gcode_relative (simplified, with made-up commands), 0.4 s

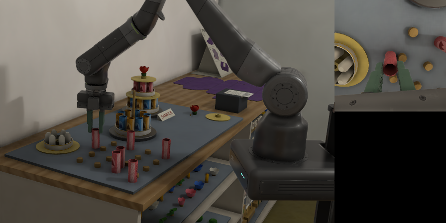R 584 -263 78, 0 0 -100, -98 17 0, 24. Base. Camera 524 1281 595, -11 -95 -28, -99 9 5

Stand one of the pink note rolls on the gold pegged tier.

G91 G1 X48.1 Y-7.6 Z41.7 A0.1 B0.1 C9.6 S20.9
